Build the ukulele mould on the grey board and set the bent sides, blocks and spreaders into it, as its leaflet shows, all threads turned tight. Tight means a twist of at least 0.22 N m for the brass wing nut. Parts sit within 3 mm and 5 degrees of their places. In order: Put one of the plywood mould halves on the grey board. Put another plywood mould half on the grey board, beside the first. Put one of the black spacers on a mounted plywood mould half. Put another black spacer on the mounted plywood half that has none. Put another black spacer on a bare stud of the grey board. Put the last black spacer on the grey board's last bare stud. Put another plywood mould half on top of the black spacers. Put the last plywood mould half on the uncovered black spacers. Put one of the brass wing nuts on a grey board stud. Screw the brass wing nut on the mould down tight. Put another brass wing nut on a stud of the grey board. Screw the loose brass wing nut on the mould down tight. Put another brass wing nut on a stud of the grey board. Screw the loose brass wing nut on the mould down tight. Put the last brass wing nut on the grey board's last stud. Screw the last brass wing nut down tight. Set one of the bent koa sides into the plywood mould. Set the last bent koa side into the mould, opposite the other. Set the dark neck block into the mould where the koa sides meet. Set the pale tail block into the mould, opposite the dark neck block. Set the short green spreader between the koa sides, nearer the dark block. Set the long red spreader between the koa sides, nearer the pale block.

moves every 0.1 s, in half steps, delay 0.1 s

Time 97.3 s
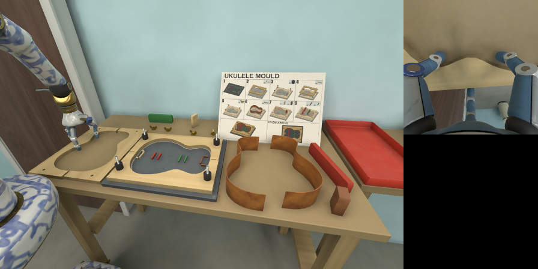C531 R352612435500600500426500433102t500441647i551530647m449529647e364493378

Rt500507500i497498500m504498500
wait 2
Rt500501500i497498500m504498500
Ri496498500m504498500
Rm504498500
Rt500501500i496498500m504498500
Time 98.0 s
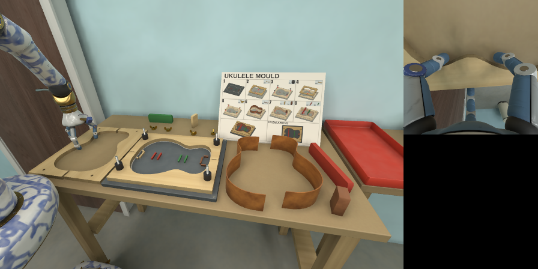C531 R352612435500600500426500433091t500447647i547527647m454527647e364492378

Rt500503500i496498500m504497500
Ri496498500
Rt500504500i496497500m499500500
Rt500504500i496497500
Rt500504500i496497500
Rt500505500i496497500
Rt500499500i496498500
Rt500501500i498499500m501499500
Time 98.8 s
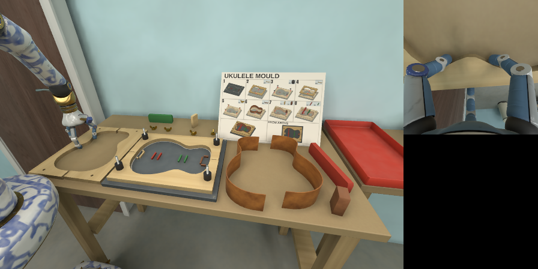C531 R353612435500600500426500433081t500453647i540523647m455526647e364492378

Rt500509498i488494497m513493498
Rt500519496i478487493m524486495
Rt500524494i471484490m530483492
Rm530482492
Ri474489492m531482492
Rm530482493
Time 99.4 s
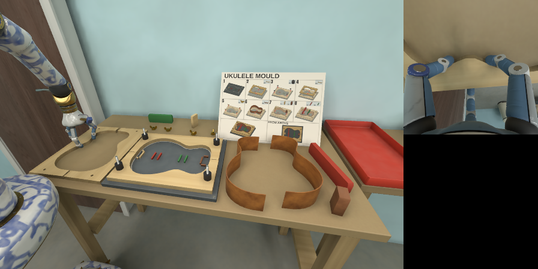C531 R352612435500600500426500433073t500457646i536518646m456526646e364493378

Ri474491492
hold
R504492501
R511482499500502500500
R531468496500510500500i474491492m530481492
R559454490500522500500
R589448485500532500500
R612452483499540502500t500519495i474492492
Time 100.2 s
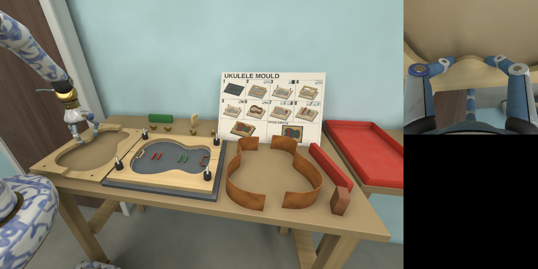C531 R359607434500600501421501439073t500458646i535519646m455526647e366489374

R622458483499544502500
R626460481498544499500
R626462481498544499500i474493492
R627464479498546499500
R627468482500546500500
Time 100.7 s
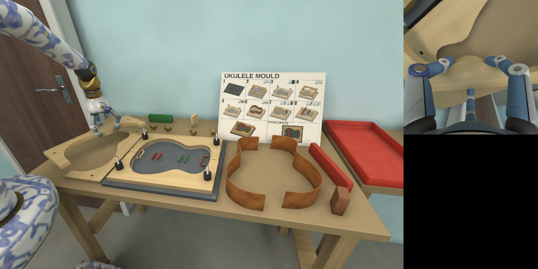C531 R390595429500600501404500473073t500458646i534519646m454526647e375485365

R627470482500546500500
R629474480500546500500
R630476479498546499500
R630482479498546499500
R630486479500546500500
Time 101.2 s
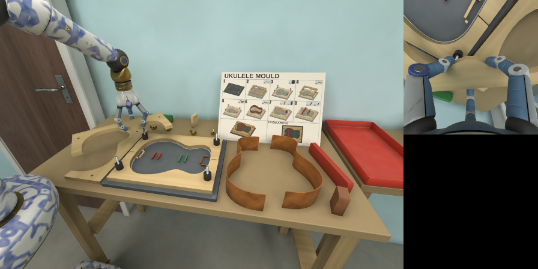C531 R423588424500600501401500515073t500458646i534520646m454525647e385488363

R631492480500546500500
R631494480501546498500e555548520
R630498482501546498500t500518496i474493492m532483492
R627500482501546498500
R615508482498542499500
